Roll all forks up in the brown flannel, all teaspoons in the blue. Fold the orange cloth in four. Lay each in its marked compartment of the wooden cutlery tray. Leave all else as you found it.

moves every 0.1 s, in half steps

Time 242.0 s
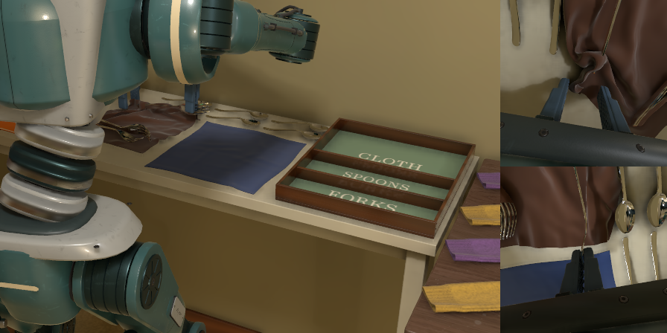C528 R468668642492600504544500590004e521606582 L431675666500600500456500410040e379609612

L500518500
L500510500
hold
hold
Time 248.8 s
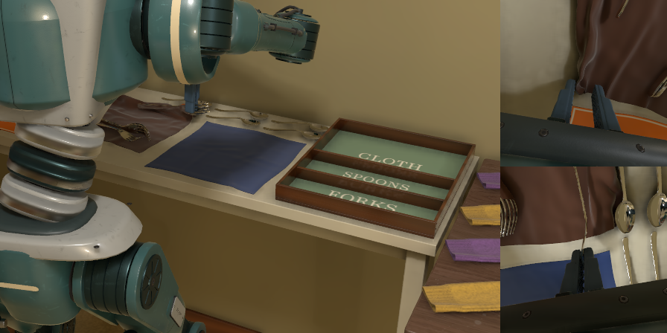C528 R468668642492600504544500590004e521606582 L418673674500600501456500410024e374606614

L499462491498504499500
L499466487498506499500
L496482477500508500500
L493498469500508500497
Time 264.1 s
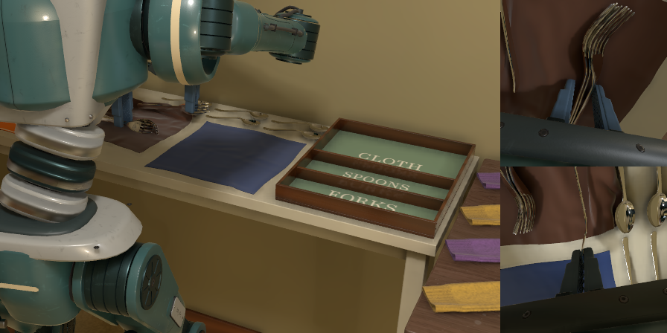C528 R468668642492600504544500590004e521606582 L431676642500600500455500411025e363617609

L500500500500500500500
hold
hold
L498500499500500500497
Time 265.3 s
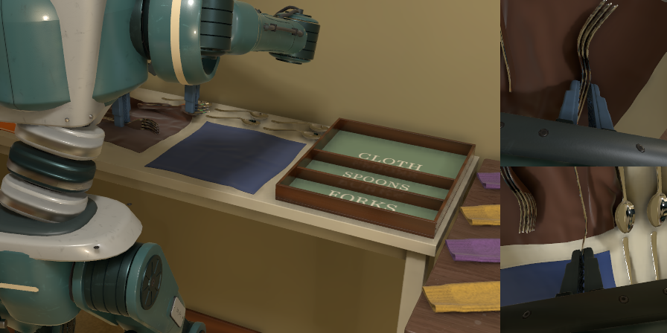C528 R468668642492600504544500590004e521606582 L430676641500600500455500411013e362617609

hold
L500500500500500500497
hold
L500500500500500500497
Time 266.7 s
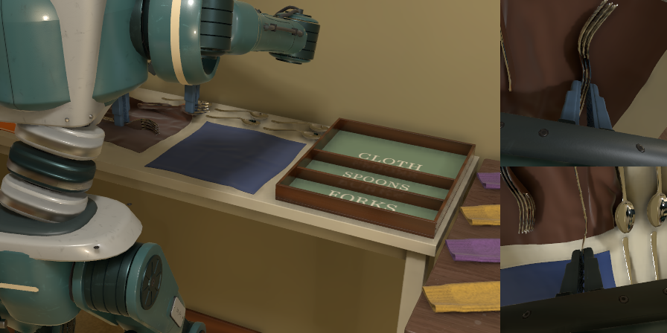C528 R468668642492600504544500590004e521606582 L430676641500600500455500411010e362617609

hold
hold
hold
hold
hold
hold
hold
hold
hold
hold
hold
hold
hold
hold
hold
hold
hold
hold
hold
hold
hold
hold
hold
hold
hold
hold
hold
hold
hold
hold
hold
hold
hold
hold
hold
hold
hold
hold
hold
hold
hold
L500498500
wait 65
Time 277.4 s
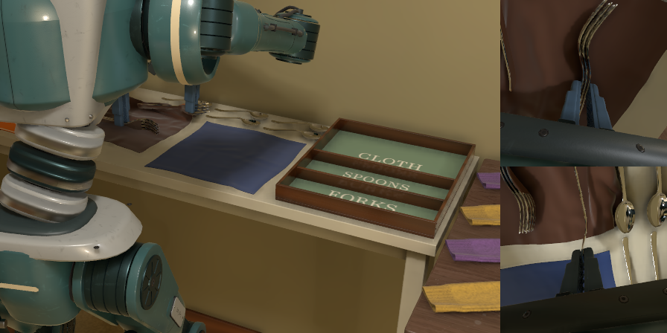C528 R468668642492600504544500590004e521606582 L430676641500600500455500411010e362617609

hold
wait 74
L501500503500502500500
L501500503500506500500
L502500505500508500500
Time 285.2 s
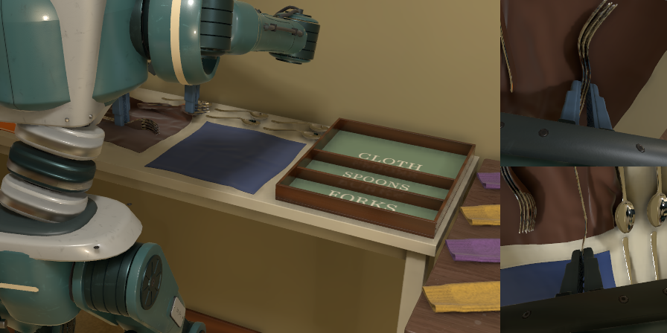C528 R468668642492600504544500590004e521606582 L430676641500600500453500411010e362617609

L503500508500510500500
L505500509500512500500
L505500509500512500500
L504500506500510500500
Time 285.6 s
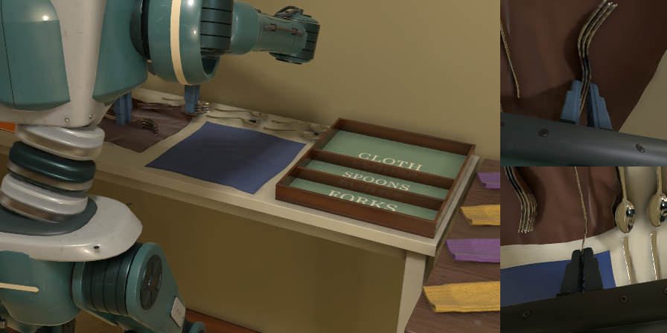C528 R468668642492600504544500590004e521606582 L431676643500600500446500416010e364616609

L503502503500506500500
L501502503500504500500
Le498492504
hold
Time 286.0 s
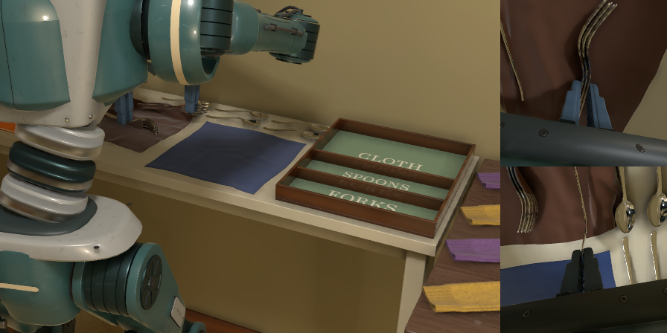C528 R468668642492600504544500590004e521606582 L431676643500600500442500418010e364615610

hold
hold
L500500500500500500510
hold
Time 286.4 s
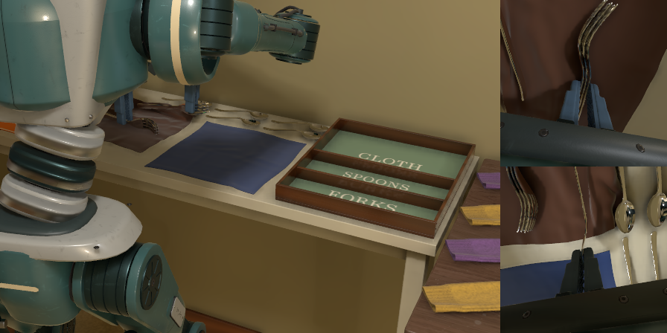C528 R468668642492600504544500590004e521606582 L431676643500600500442500418011e364615610

hold
hold
hold
hold
L498488499
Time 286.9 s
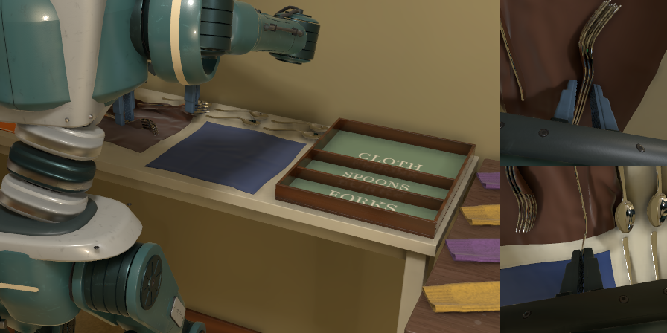C528 R468668642492600504544500590004e521606582 L431676643500600500442500418020e364615610

L497474501500500500504
L497464503
L495460502500500500506
L481464505
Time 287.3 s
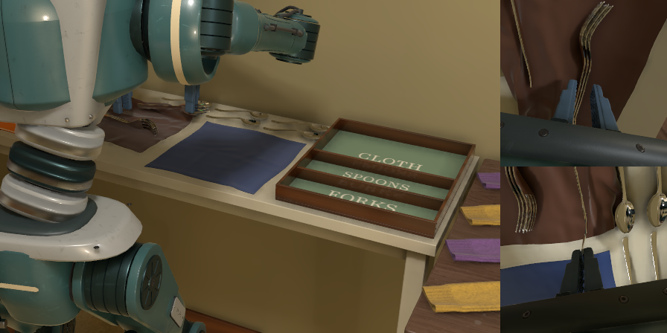C528 R468668642492600504544500590004e521606582 L430668644500600500442500418021e362612611

L461472510500500500509
L437476515
L419476519
L404478519
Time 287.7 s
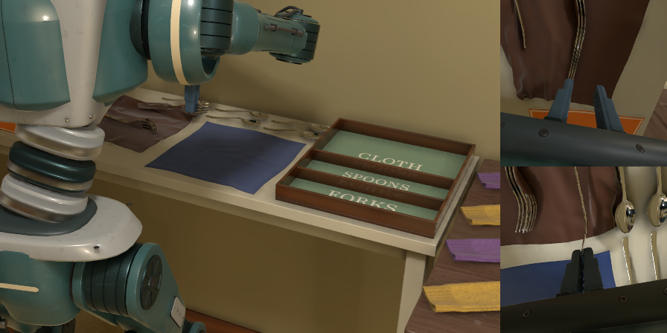C528 R468668642492600504544500590004e521606582 L415662647500600500442500418029e351609610

L397480520500500500504
L401482520
L412486520499500502503
L436490515
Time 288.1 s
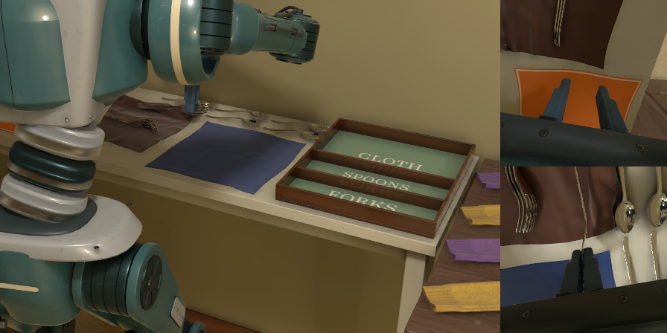C528 R468668642492600504544500590004e521606582 L394658651500600500442500418036e336606605

L457494510
L479496504
L493500501
hold
L500500500
hold
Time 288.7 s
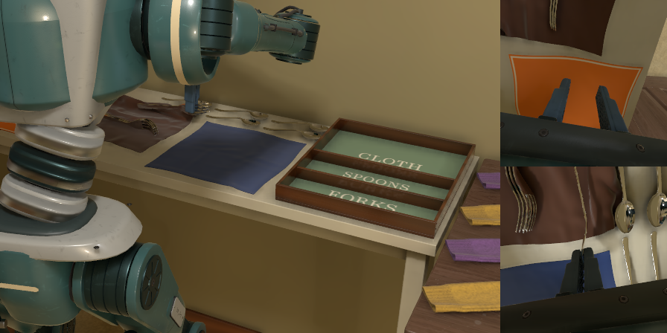C528 R468668642492600504544500590004e521606582 L390658652500600500442500418036e332605604

R500496500
R500494500502500501500
R500490500501500503500
R500488500502500505500
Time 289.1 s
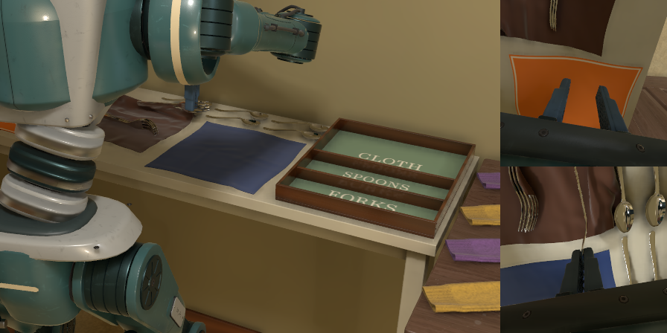C528 R468666642491599504544500590004e521606582 L390658652500600500442500418036e332605604

R500486500502500505500
R500488500502500505500
R500488500502500505500
R498492499502500505500
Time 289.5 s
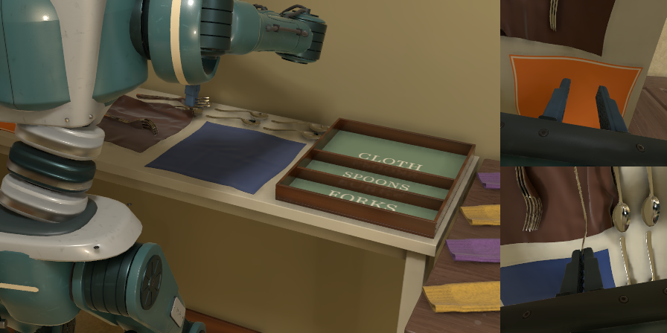C528 R468664642487599506544500590004e524605581 L390658652500600500442500418036e332605604

R492496499505500504500
R486498498508498506500
R476498496513498505500
R464498494516498502500
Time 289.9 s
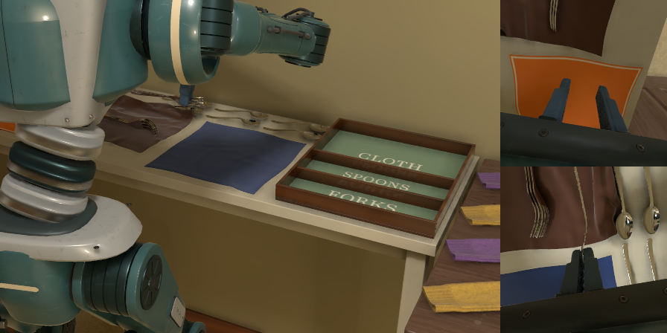C528 R464663641483598514543495590004e525606579 L390658652500600500442500418036e332605604

R455498493517496501504
R454498492519496501500
R457500489520498499500
R461500489519498497500
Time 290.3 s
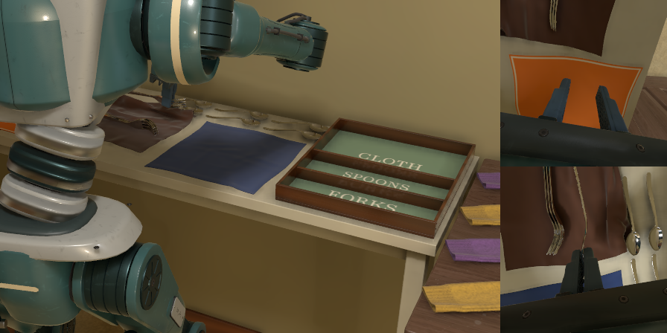C528 R455663639484595527541481589004e524609579 L390658652500600500442500418036e332605604

R464500487518500492500e488500508
R467500485519502491500
R469502481520504489500
R468504478521506487500
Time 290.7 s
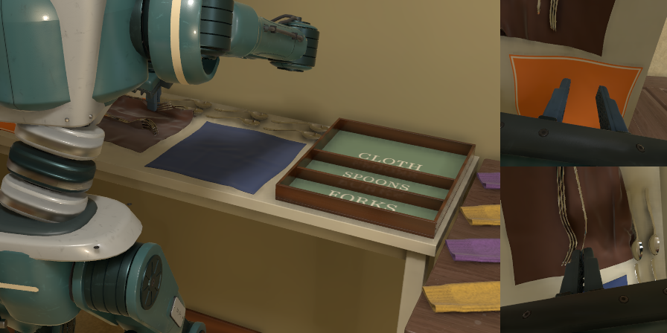C528 R447663635492591541540465585004e521610581 L390658652500600500442500418036e332605604

R467504480521506485500
R468504478522506483500
R470506477524506484500
R472506480524506484500
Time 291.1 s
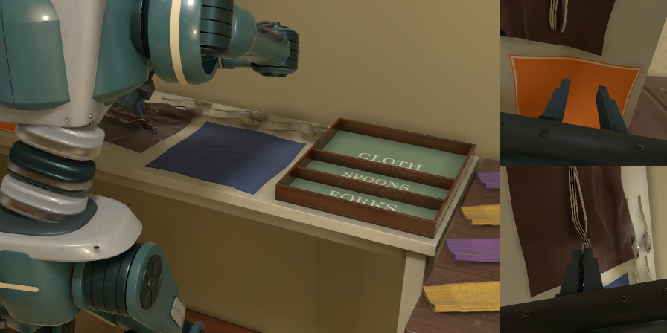C528 R441665630505582557539446575004e513613583 L390658652500600500442500418036e332605604

R475506481521506485500
R479508483519506486500
R486510488517504485500
R490510492513502488500
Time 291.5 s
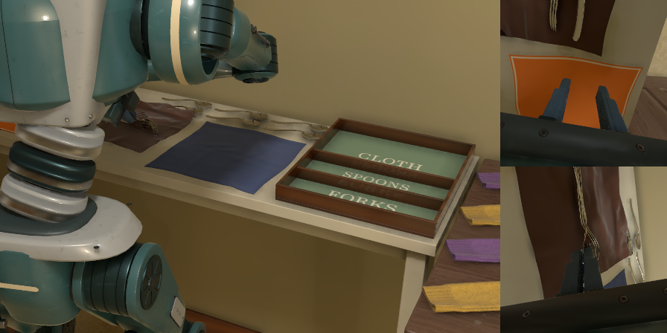C528 R437666627515573566535434566004e503617585 L390658652500600500442500418036e332605604

R496514494511502489500
R498520495508502490500
R499524497508500490500
R499526497507498492500
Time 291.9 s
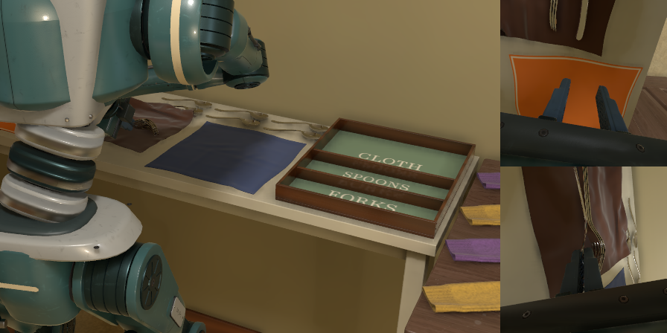C528 R436671626521566572530426560004e498620585 L390658652500600500442500418036e332605604

R499522497505500493500
R498516499e488502502
R500508500501500498500
hold
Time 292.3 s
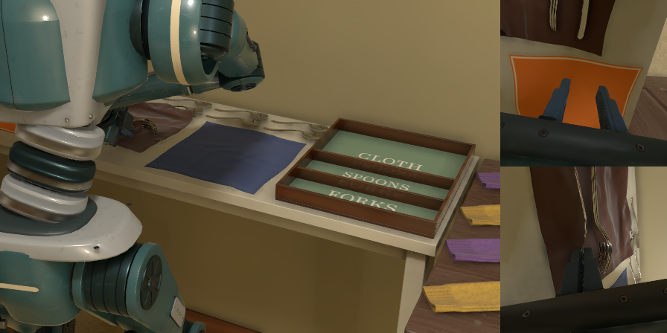C528 R436674626523564573528424558004e496621585 L390658652500600500442500418036e332605604

R500500500
hold
R500500500500500500510
R501498503500500500505
R501498503500500500505
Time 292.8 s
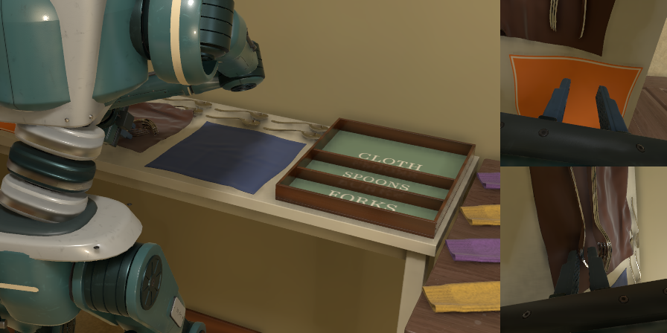C528 R436674626523564573528424559010e496621585 L390658652500600500442500418036e332605604

R501496503
R501494503500500500506
R500496500
R498498495
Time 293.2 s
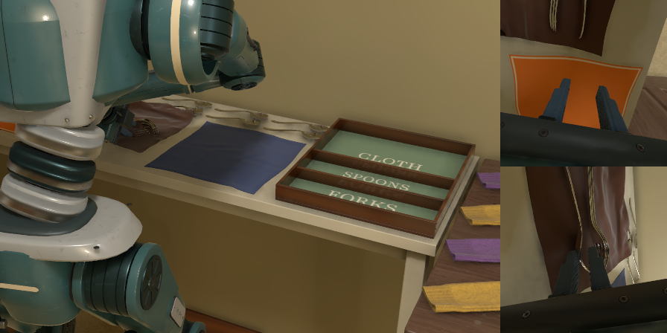C528 R436673627523564573528424558015e496620585 L390658652500600500442500418036e332605604

R496498490
R495498485500500500503
R496498483
R495496481500500500503
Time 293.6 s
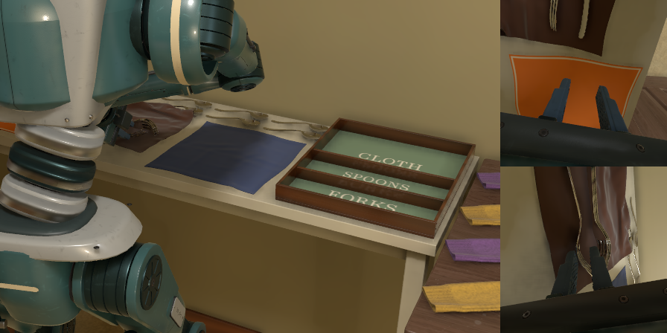C528 R435673624523564573528424558018e496621585 L390658652500600500442500418036e332605604

R495490481496506500500
R496484479492514499500
R496480477487522499500
R498476478482528501505
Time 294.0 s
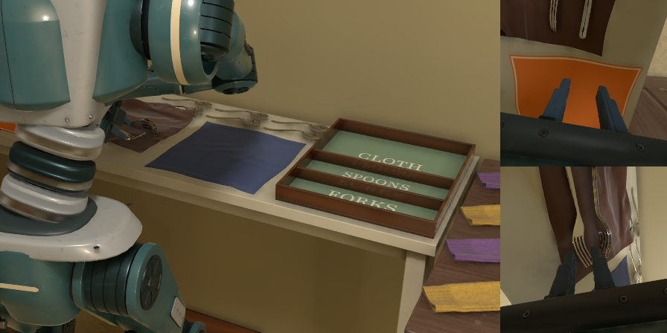C528 R434669619530568566533427560021e492622584 L390658652500600500442500418036e332605604

R501476481481524503500
R507482483481518505500
R512488487482510508500
R515492491483504510500e524494499
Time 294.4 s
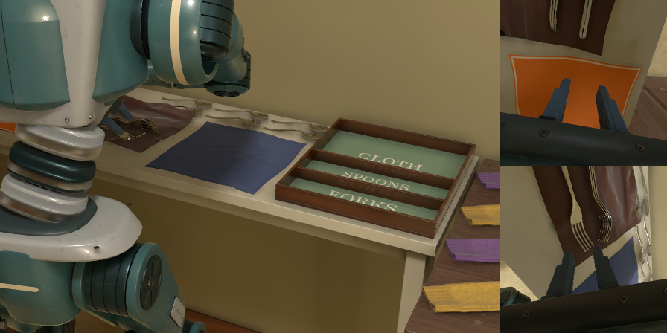C528 R435665615536577552544437564026e491623584 L390658652500600500442500418036e332605604

R519494491482502512500e535484504
R522496489479500515504e543476505
R527498487476500516500e550474503
R529496488476500516500e553472502
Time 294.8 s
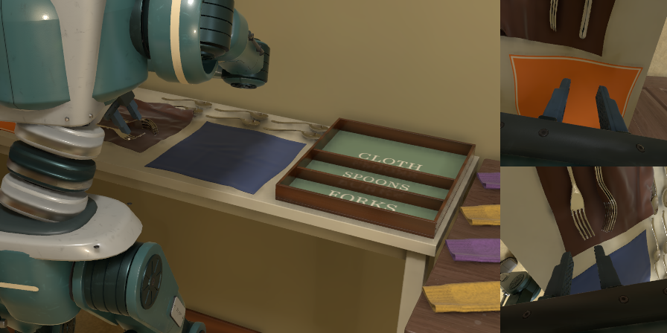C528 R439664613528588539550452572030e501619585 L390658652500600500442500418036e332605604

R528496485476500516500e555470499
R528496484475500518500e554472494
R529498486475500518500e553482487
R528498485476500516504
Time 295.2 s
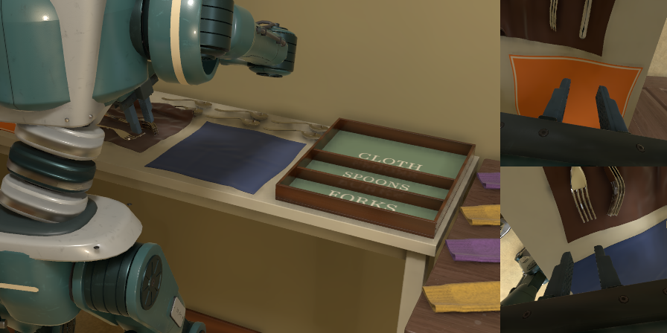C528 R447663610514597520556476579030e513613583 L390658652500600500442500418036e332605604

R527498487479500515500
R524500488479500513503
R520500489483500510500
R516498492485500509500
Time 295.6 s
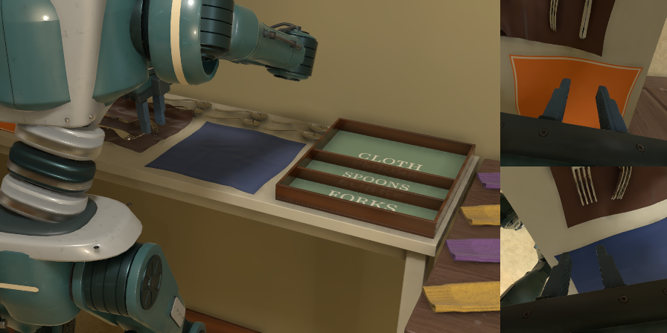C528 R451663607505600507557492582034e521613579 L390658652500600500442500418036e332605604

R513500495491500507500
R508500497494500504500
R503500497
hold
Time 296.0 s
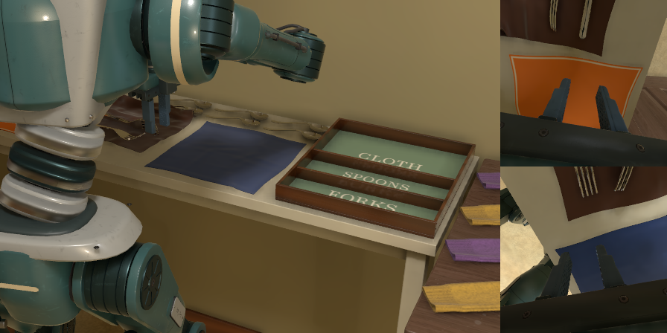C528 R454663606500600500557500582034e523613577 L390658652500600500442500418036e332605604

hold
hold
L514504493500498500497
L528508484
L547512474500498500497
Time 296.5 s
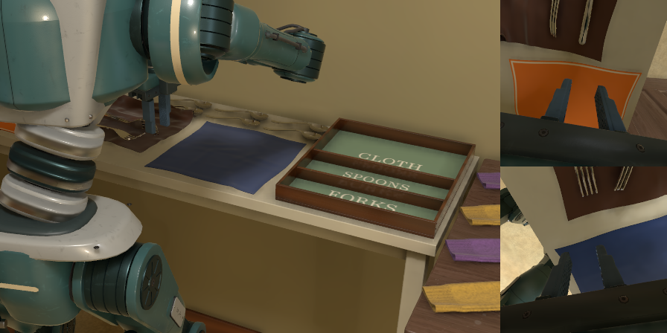C528 R454663606500600500557500582034e523614577 L393659651500600500443500418033e334606604

L562516465500498500497e529512510
L571520460500498500497e536512513
L570520462500498500497
L559520466500498500497
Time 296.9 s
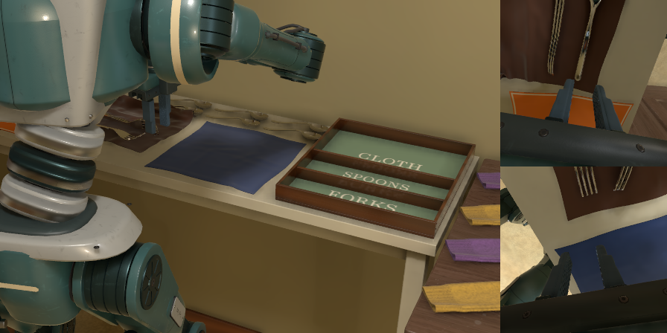C528 R454663606500600500557500582034e523613577 L408663643500600500445500417027e342609607

L551520471500498500497
L546520473501498498497
L542522476501498498497
L539522479500500500497
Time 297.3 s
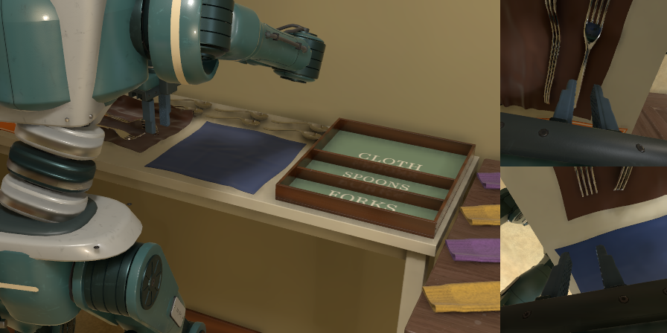C528 R454663606500600500557500582034e523613577 L418667637500600500446500416021e348613608

L534520481500500500497
L526514485
L515510491
L506504496
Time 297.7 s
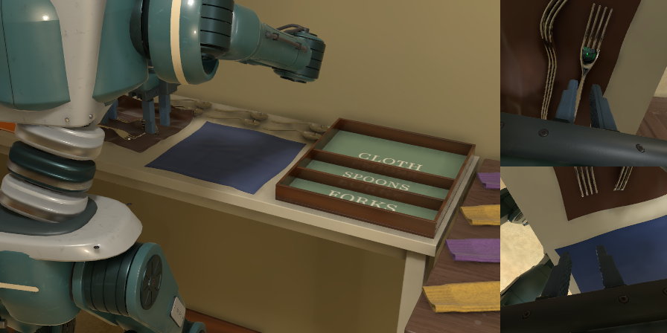C528 R454663606500600500557500582034e523613577 L424671634500600501446500416018e353615608

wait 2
L500500500
hold
L500506500
L500512500
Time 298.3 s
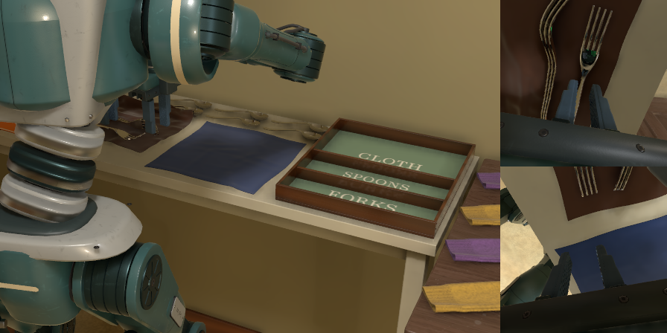C528 R454663606500600500557500582034e523613577 L424671633500600501446500416018e353616608

L500518500
L499522502
L499520502
L499514502500498500500
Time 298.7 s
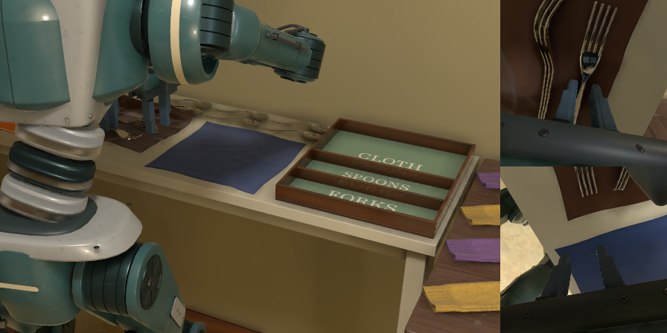C528 R454663606500600500557500582034e523613577 L424675634500600500446500416018e354617607

hold
hold
L500500500500500500496
hold
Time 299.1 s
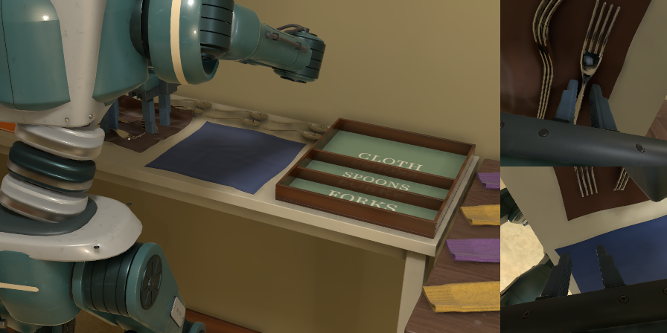C528 R454663606500600500557500582034e523613577 L424676634500600500447500415016e354618607

L500500500500500500496
L500500500500500500496
L500500500500500500497
L500500500500500500497
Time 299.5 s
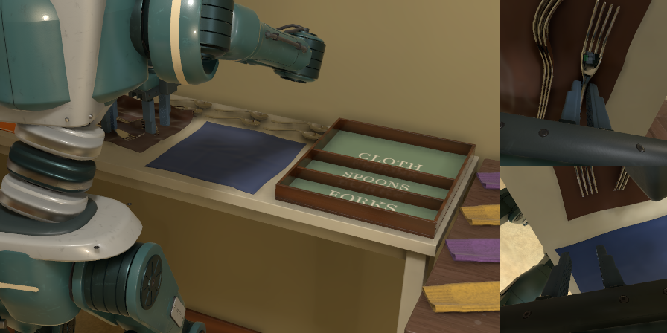C528 R454663606500600500557500582034e523613577 L424676634500600500447500415009e354618607

hold
L500500500500500500497
hold
hold
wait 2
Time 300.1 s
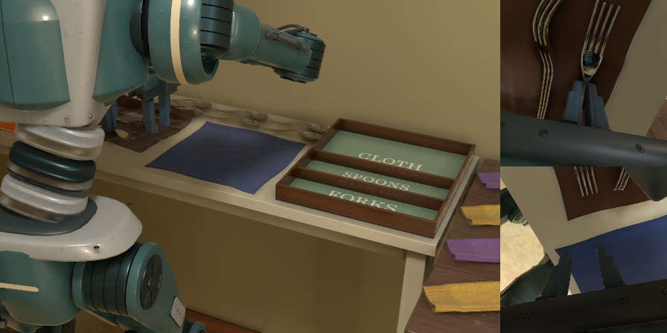C528 R454663606500600500557500582034e523613577 L424676634500600500447500415006e354618607

L502492501503500497500
L503484499509500493500
L503480499515500489500
L502484501518500488500
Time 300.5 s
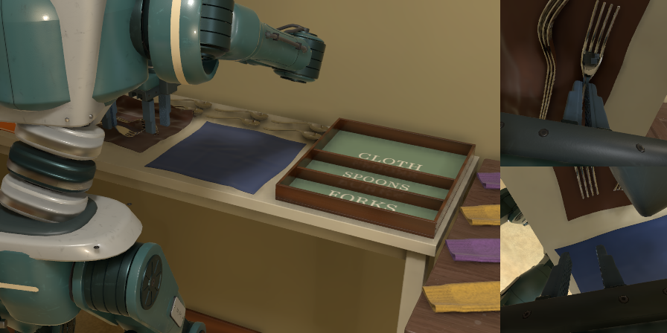C528 R454663606500600500557500582034e523613577 L424674634505600507447508416006e350617606

L502490501520500489500
L501496503521500487500
L503500503521500485500
L505502504524500484500
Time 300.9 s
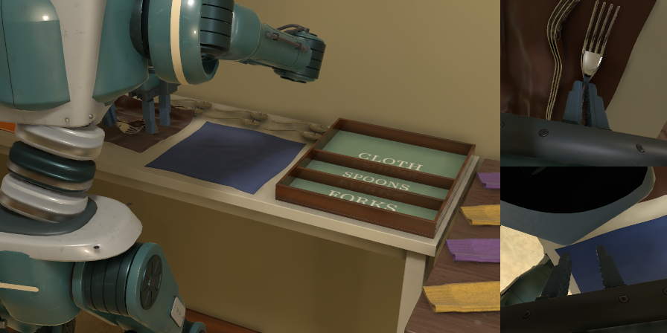C528 R454663606500600500557500582034e523613577 L425672634514596523449527419006e344618603

L505502504527500483500
L504500506527498483500
L506500507528498484500
L506500507529500482500
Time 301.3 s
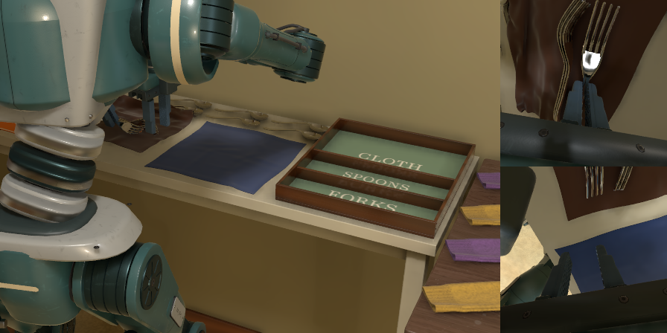C528 R454663606500600500557500582034e523613577 L426672636526587542454549426006e338621598

L506500507527500481500
L506500507527498483500
L506500507526498485500
L506500507523500486500
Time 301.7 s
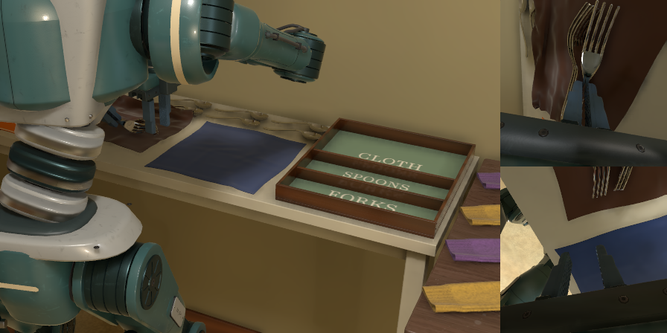C528 R454663606500600500557500582034e523613577 L427672637536572559462569438006e334626592

L506500507521500487500
L506500507518500488500
L504500506515500489500
L504500506512498492500e499508491
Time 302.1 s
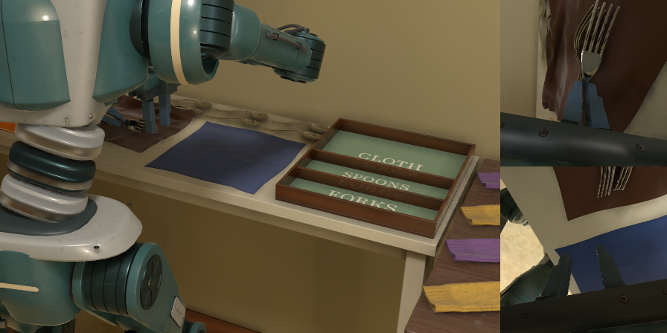C528 R454663606500600500557500582034e523613577 L428673638542560568469580449006e332629587

L504502506509498495500
L506502507508500497500
L504504506505500498500
L504504506503500497500
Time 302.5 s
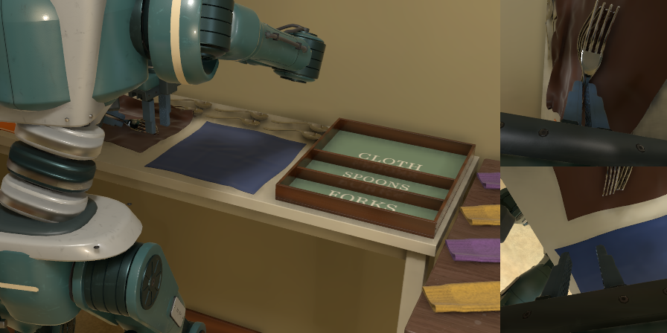C528 R454663606500600500557500582034e523613577 L429673640543555572472584453006e333631587

L503504503503500497500
L501504503
hold
hold
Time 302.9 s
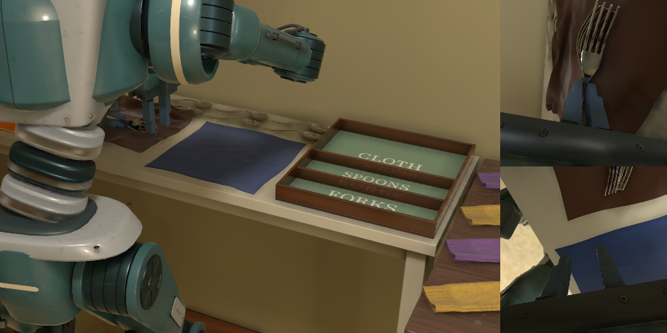C528 R454663606500600500557500582034e523613577 L430674641544553573473585454006e333631586

hold
hold
L500498500500500500505
L502498501500500500506
L504498502499500502500
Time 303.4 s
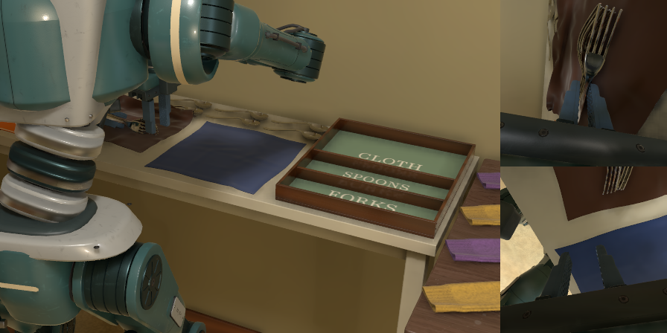C528 R454663606500600500557500582034e523613577 L430674641544553572472585454012e333631586

L503498503497500503505
L502498505491500505500
L502498505486500507505
L502498505483500510500
